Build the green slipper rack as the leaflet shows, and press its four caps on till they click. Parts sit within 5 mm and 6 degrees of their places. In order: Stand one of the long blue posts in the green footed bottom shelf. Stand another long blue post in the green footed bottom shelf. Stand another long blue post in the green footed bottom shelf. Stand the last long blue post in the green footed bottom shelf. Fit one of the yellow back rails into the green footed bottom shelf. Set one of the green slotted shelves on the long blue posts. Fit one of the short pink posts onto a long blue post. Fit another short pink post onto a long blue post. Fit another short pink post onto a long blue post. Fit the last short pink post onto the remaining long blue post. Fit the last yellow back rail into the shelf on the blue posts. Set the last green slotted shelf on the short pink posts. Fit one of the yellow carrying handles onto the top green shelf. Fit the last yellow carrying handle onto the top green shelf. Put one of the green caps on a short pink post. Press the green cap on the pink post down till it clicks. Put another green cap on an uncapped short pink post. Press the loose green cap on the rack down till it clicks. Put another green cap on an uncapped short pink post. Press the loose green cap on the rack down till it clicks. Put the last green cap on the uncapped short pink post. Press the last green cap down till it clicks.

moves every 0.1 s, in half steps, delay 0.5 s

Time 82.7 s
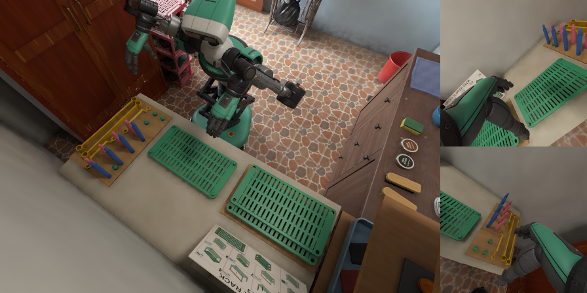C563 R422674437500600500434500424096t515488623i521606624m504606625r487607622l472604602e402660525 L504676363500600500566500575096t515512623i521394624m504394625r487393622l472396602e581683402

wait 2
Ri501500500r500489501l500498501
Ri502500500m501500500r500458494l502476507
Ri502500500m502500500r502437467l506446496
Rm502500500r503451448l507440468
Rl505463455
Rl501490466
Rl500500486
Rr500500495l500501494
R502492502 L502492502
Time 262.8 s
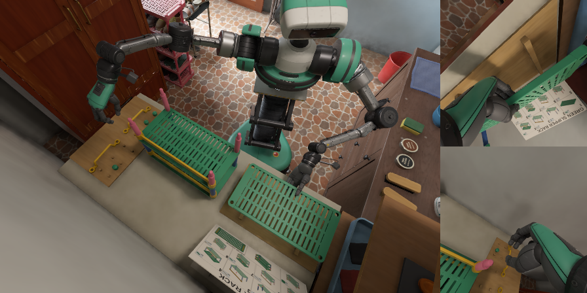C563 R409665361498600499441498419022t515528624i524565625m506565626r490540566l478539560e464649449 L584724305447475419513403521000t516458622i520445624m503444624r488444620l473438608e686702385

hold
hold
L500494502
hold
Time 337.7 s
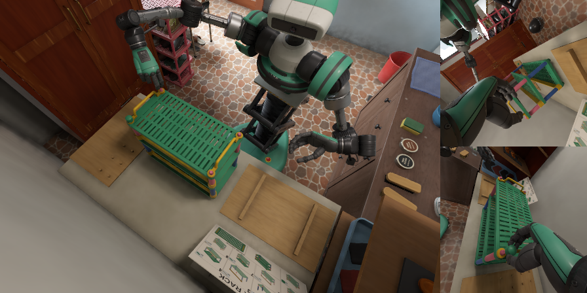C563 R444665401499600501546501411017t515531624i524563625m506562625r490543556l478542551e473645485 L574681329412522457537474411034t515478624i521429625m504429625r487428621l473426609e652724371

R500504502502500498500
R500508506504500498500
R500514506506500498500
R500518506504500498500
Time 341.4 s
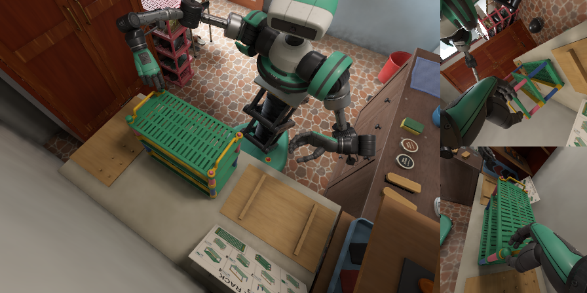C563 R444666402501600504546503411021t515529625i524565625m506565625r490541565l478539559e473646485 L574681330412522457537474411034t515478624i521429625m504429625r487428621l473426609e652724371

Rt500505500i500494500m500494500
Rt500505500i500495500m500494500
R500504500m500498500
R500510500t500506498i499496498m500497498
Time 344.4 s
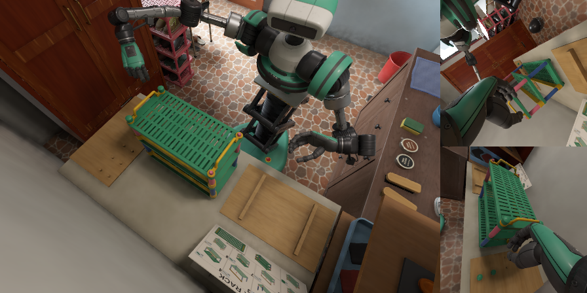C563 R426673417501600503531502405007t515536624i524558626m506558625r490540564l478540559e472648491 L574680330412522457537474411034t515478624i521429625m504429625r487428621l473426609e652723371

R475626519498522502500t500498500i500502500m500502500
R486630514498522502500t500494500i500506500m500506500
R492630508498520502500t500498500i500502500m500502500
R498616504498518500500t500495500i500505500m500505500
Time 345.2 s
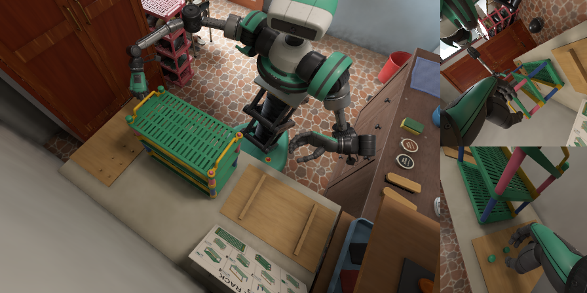C563 R415720426500600501504501400030t515525624i524569625m506569625r491540566l478539559e472665506 L574680330412522457537474411034t515478624i521429625m504429625r487428621l473426609e652724371

hold
hold
hold
R502506500
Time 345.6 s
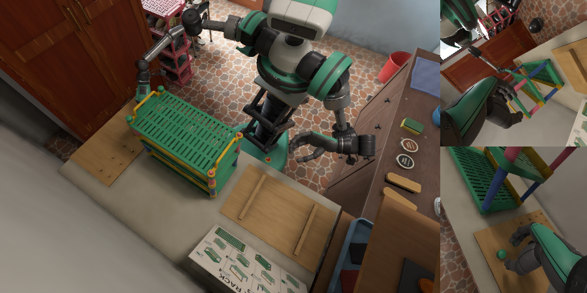C563 R415738426500600500495500400037t514521624i524573625m506573625r491540566l478539559e472670506 L574681330412522457537474411034t515478624i521429625m504429625r487428621l473426609e652724371

R502516500t501501500i500499500m500499500
R504532500
R502538500t500501500
R502536500i500499500m500499500
R500526500
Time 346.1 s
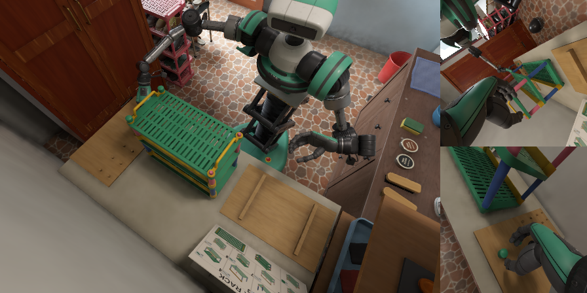C563 R415740426500600500495500400037t514521624i524573625m506573625r491540566l478539559e472670506 L574681330412522457537474411034t515478624i521429625m504429625r487428621l473426609e652724371

R502514500
hold
hold
Rt500503500i500497500m500498500
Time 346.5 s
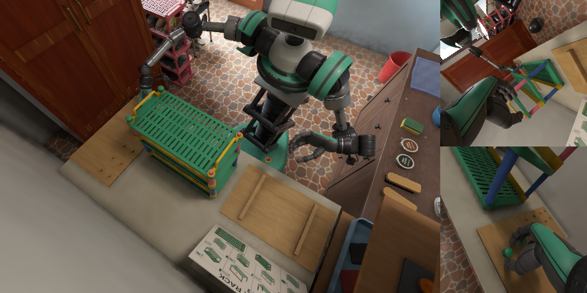C563 R415746426500600500495500400035t515522624i524572625m506572625r491540566l478539559e472672505 L574681330412522457537474411034t515478624i521429625m504429625r487428621l473426609e652724371

Rt500505500i500495500m500496500
Rt500505500i500495500m500496500
Rt500505500i500495500m500496500
Rt500504500i500495500m500496500
Rt500504500i500495500m500496500
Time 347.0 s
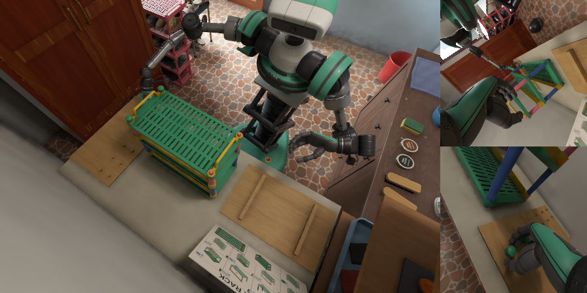C563 R415749426500600500495500400034t515522624i524571625m506571625r491540566l478539559e471674505 L574681330412522457537474411034t515478624i521429625m504429625r487428621l473426609e652724371

Rt500499500i500499500m500496500
Rm500495500
Rt500502499i499498499m500501500
Rt501511498i499494499m500499499
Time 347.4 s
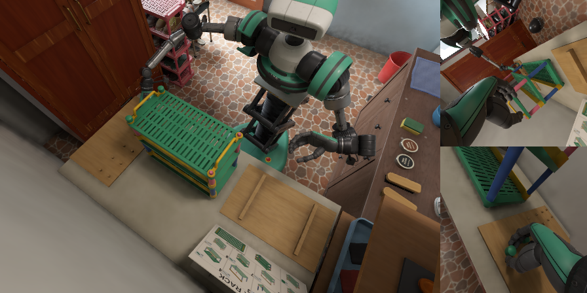C563 R415749426500600500495500400023t515528624i524565626m506566625r491540566l478539559e471674505 L574681330412522457537474411034t515478624i521429625m504429625r487428621l473426609e652724371

Rt501516496i499493498m500497498r500500497l501500497
Rt501514497i499493498m500495498
Rt501512497i499492498m500494498r500500497
Rr499500497l500500498
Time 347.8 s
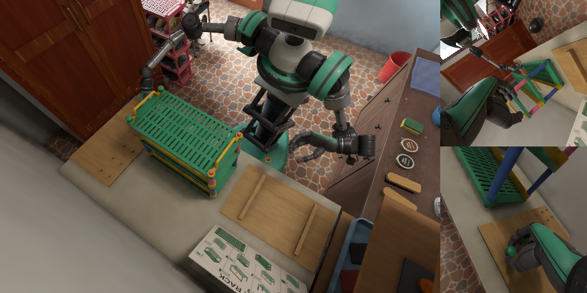C563 R415749426500600500495500400021t515527625i524563626m506562625r491540566l478539559e471674505 L574681330412522457537474411034t515478624i521429625m504429625r487428621l473426609e652724371

Rl500500498
Rt502513496i498492497r500500497l500501498
Rm499494498r500501497l501501498
Rt502514496l500501498
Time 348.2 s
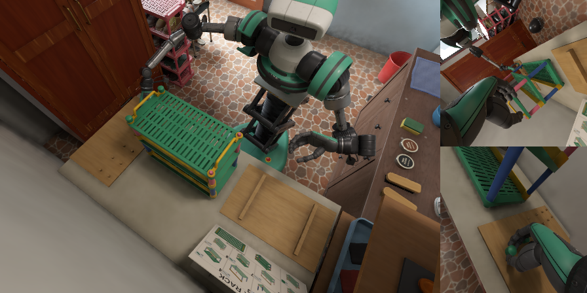C563 R415749426500600500495500400017t515531624i524562626m507563625r491540563l479540557e471674505 L574681330412522457537474411034t515478624i521429625m504429625r487428621l473426609e652724371

R500492500r500501498l500501498
R502482500t502515496i499491498r500501498
R516466500500496500500l500501498
R540456499500492500500i498491497r500501499
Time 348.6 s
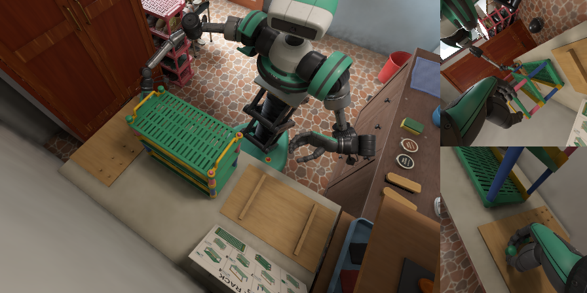C563 R415749426500600500495500400017t515530624i524562626m507563625r490540560l479540554e471674505 L574681330412522457537474411034t515478624i521429625m504429625r487428621l473426609e652724371

R570446498500488500500t502515495m500494497
R600442499500482500500t502516495i498490497r499501499
R618438499500478500500t502517495m500493497
R626438497500476498500
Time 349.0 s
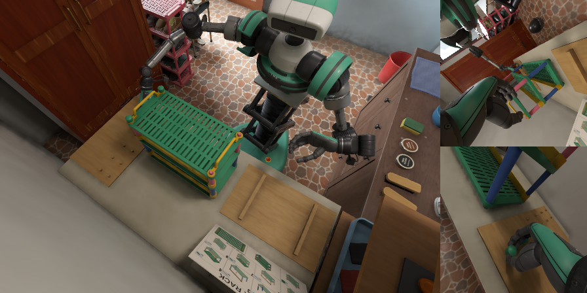C563 R416747426500600500495500400017t515531624i524562626m506562625r490542557l478541552e472673505 L574681330412522457537474411034t515478624i521429625m504429625r487428621l473426609e652724371

R626438497500476498500
R626440497500476498500
R626440497500478498500
R626438497500478498500
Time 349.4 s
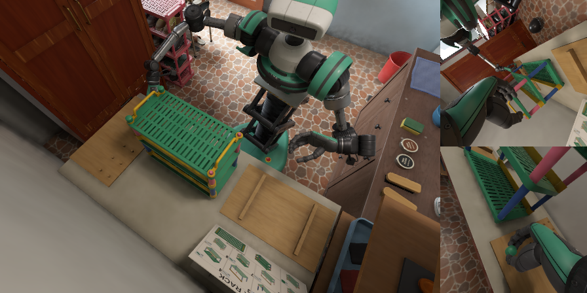C563 R431736426499600500505500400017t515531624i524562626m506562625r490543556l478542551e474670514 L574681330412522457537474411034t515478624i521429625m504429625r487428621l473426609e652724371

R626438497500476498500
R626440497500476498500
R624440495502476498500
R624438493502476498500
